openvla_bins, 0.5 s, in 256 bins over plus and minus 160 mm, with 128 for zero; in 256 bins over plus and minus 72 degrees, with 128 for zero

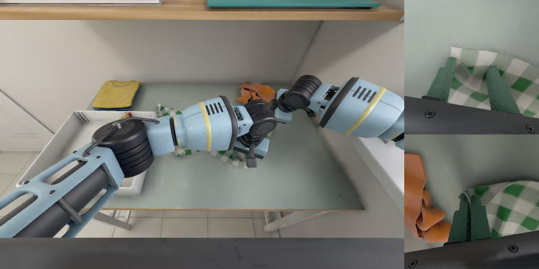R 285 -82 637, 1 18 98, -19 97 -17, 2. L 139 88 545, 0 62 79, -92 -30 24, 40. Base. Head 0 52. Camera 1278, 0 -61 -79

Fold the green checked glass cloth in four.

128 128 128 128 128 128 0 127 129 130 128 128 128 67 128 128 128 128 128
